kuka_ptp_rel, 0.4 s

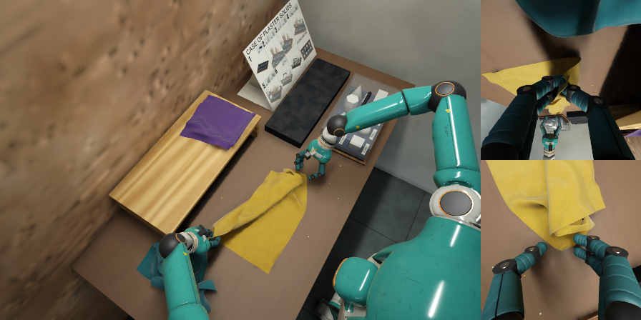R joints 73 90 -89 109 -74 40 -137, 427 -332 53, 18 35 -92, 94 -34 6, 40, tips 0 -30 146, 12 27 146, -12 28 146. L joints 97 40 -106 61 -35 54 2, 566 62 81, -7 -51 -86, 96 -26 7, 0, tips 0 6 146, 12 -1 146, -12 -4 148. Torso joints 478. Base. Camera 280 269 1121, 30 -41 -86, -84 -55 -4

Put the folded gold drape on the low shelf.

R: PTP_REL {A1 0.84, A2 0.60, A3 -0.06, A4 0.84, A5 -1.34, A6 0.97, A7 1.46}
R: GRIP(39.9)
L: PTP_REL {A1 0.00, A2 0.03, A3 -0.01, A4 0.05, A5 0.00, A6 -0.02, A7 -0.01}
